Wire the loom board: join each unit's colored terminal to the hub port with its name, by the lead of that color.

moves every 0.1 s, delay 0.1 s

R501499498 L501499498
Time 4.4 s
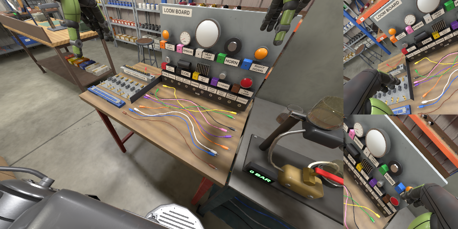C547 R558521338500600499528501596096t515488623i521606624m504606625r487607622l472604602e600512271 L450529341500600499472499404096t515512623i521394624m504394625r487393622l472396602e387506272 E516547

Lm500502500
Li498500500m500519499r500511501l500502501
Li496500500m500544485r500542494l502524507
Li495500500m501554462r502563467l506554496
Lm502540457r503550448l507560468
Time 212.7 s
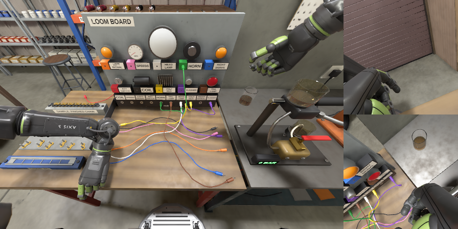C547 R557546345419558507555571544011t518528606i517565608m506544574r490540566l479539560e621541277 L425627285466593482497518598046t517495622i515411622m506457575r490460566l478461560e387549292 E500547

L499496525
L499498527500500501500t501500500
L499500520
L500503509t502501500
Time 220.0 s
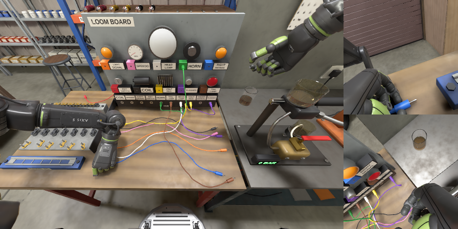C547 R557547345419558507555571544011t518528606i517565608m506544574r490540566l479539560e621541277 L423635303461592498497501600002t518466605i519442607m507457567r490459560l479460554e393551298 E500547

Lt499498499i500503499m500499499r500499498l500500499
Lt500497499i501504499m500500498l500499499
Lm500500498r499499498l500499498
Lt500496498i501505498m500500498r499499498
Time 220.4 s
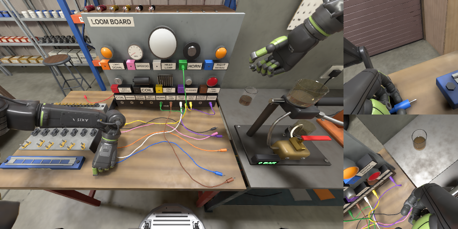C547 R557547345419558507555571544011t518528606i517565608m506544574r490540566l479539560e621541277 L423635303461592498497501600001t518466606i519443607m507456565r490458558l478459553e392551297 E500547

Li501505498m500499498
L499500499t500494498i501506497l500500499
L500493499t501490495i502511494
L502485500t501487493i502513492
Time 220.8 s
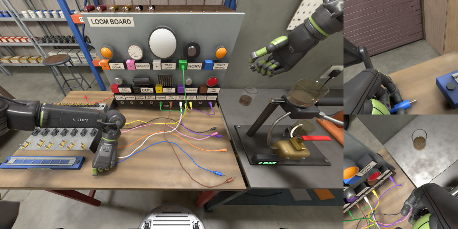C547 R557547345419558507555571544011t518528606i517565608m506544574r490540566l479539560e621541277 L423634303461592498497501600001t517465606i520444607m507455563r490458557l478459552e392550297 E500547

L507476502t501490495i500509495r500499499
L513471503t501493497i499506497m500500499
L522467505503504498500t501494498
L528467506507508496500
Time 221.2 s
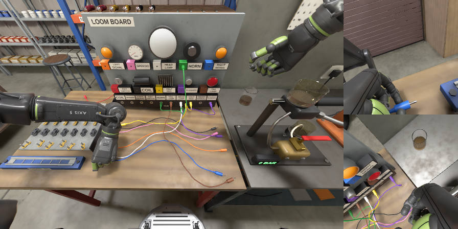C547 R557547345419558507555571544011t518528606i517565608m506544574r490540566l479539560e621541277 L431621305463593503501497600001t517465606i519444607m507455562r490457556l478459551e394545298 E500547

L533468506509511495500
L538470506510513494500
L542473506511513494500e524479512
L543476506510513494500t501492496i501507497
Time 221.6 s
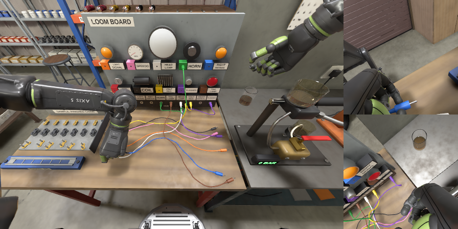C547 R557547345419558507555571544011t518528606i517565608m506544574r490540566l479539560e621541277 L446610309472594521516483597001t517466606i519444607m507455562r490457556l478459551e401536302 E500547

L546478506510513494500
L547481505510512494500t501493497
L548484505510512494500t502493497i501506497
L548486506509512495500
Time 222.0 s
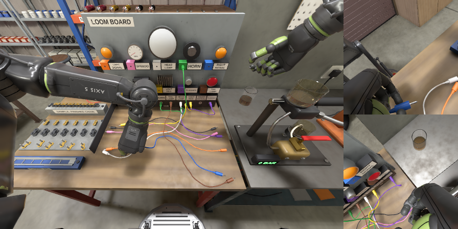C547 R557547345419558507555571544011t518528606i517565608m506544574r490540566l479539560e621541277 L467602312485591539532467589001t517465606i519444608m507455562r490457556l478459551e415530307 E500547

L548489507509512494500
L549491507510512494500
L549494508510512494500e539492505
L549497509510512494500
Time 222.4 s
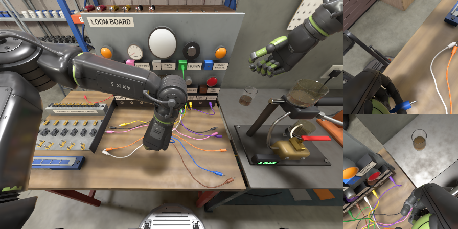C547 R557547345419558507555571544011t518528606i517565608m506544574r490540566l479539560e621541277 L489598316500585552544453577001t518466606i519444608m507455562r490457556l478459551e432526311 E500547

L548500511510513494500t501491496i501508496
L547503513510513494500t501490495i502509495
L545507515510513493500t501488494i502511494
L544510518511514493500t502487493i502512493e529513503
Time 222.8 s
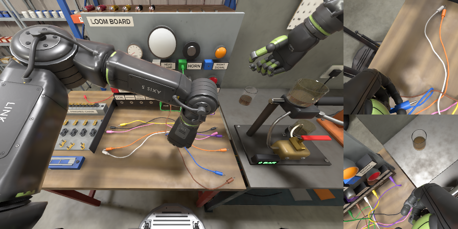C547 R557546345419558507555571544011t518528606i517565608m506544574r490540566l479539560e620541277 L511599323518576563552439559001t517465606i519444608m507455562r490457556l478459551e447527312 E500547

L541514522512514493500t502486492i503513492e522530507
L538516525512514493500t502485491i502514491e516544509
L532519528511514493500t503485491e509551508
L528521532511514493500e506551505
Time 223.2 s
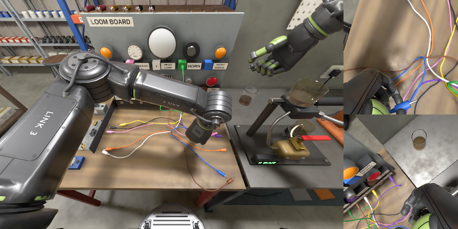C547 R557547345419558507555571544011t518528606i517565608m506544574r490540566l479539560e620541277 L529606334539562568556425536000t517465606i519444608m507455562r490457556l478459551e455544315 E500547

Re500503501 L522523535511513494500e500551502
L519523538512514493500e496553499
L514523541512514493500e491551496
L508524543512513494500e491542495
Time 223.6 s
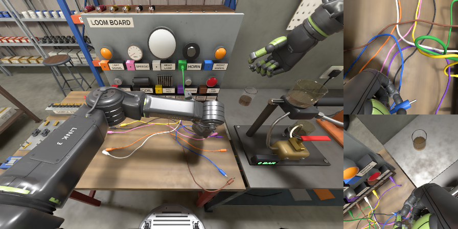C547 R557547345419558508555571544011t518528606i517565608m506544574r490540566l479539560e620542277 L540617352560545566553416510000t518465606i519444608m507455562r490457556l478459551e454565315 E500547

L504521544509509496500e497525496
L502516543506506497500e503513497
L500511538
L498508533
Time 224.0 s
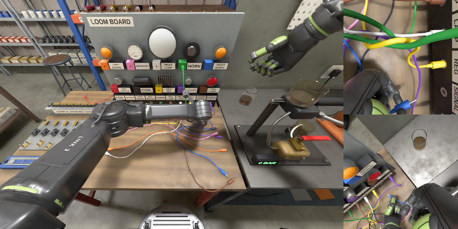C547 R557547345419558507555571544011t518528606i517565608m506544574r490540566l479539560e620542278 L543622368567538564550413499000t518465606i519444608m507455562r490457556l478459551e455572313 E500547

L497504525
L497501517
L498500509t502487493i503512492
Lt501491496i502510495r500500499l500499499
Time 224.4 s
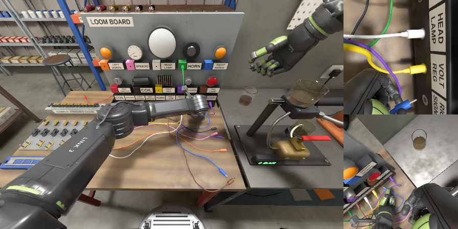C547 R557547345419558507555571544011t518528606i517565608m506544574r490540566l479539560e620542277 L542624376566538564550413499000t518465606i519444608m507455562r490457556l478459551e458572312 E500547

Lt500493497i501507496
hold
hold
hold
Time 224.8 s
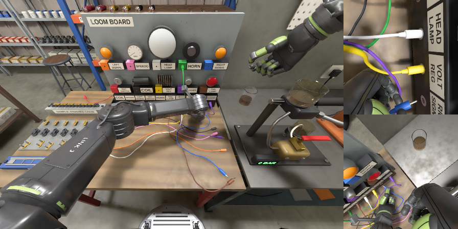C547 R557547345419558507555571544011t518528606i517565608m506544574r490540566l479539560e620542278 L542624376566538564550413500001t517465606i519444608m507455562r490457555l478458550e458572312 E500547

L498498499
hold
hold
hold
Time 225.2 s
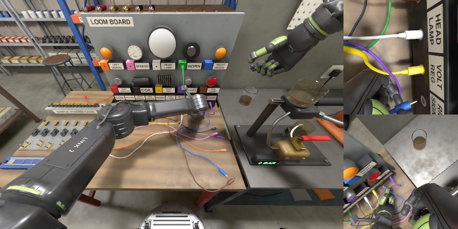C547 R557547345419558507555571544011t518528606i517565608m506544574r490540566l479539560e620542278 L542624376566538564550413500001t517465606i519444608m507455562r490457555l478458550e458572313 E500547

L499498500
L500498501
L500497502
L500497502
